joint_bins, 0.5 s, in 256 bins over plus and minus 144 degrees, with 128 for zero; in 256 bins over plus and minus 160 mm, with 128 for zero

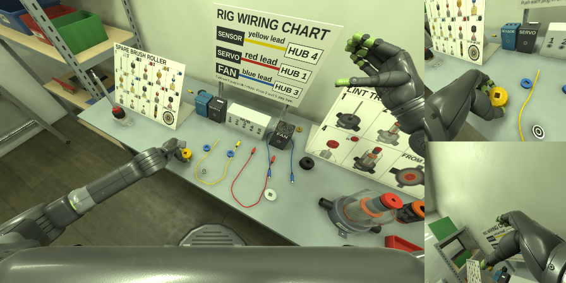R joints 152 25 145 128 112 96 85, 410 -298 438, 46 89 0, 82 -42 39, 96, tips 15 -12 123, 21 106 124, 4 106 125, -13 107 122, -28 104 102. L joints 21 42 -52 118 9 -63 90, 422 117 31, 14 -43 -89, -95 -30 0, 32, tips 15 -13 124, 15 -76 126, 7 -44 72, -10 -40 64, -21 -39 58. Torso joints 389. Base. Head 0 54. Camera 64 -1 621, 58 0 -81, 0 -100 0

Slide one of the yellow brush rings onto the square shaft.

128 128 128 128 128 128 128 255 128 128 128 128 128 128 128 128 128 128 128 128 128 128 128 132 129 129 133 132 122 128 44 128 126 128 128 130 128 128 128 124 128 128 125 128 127 126 128 128 128 128 128 128
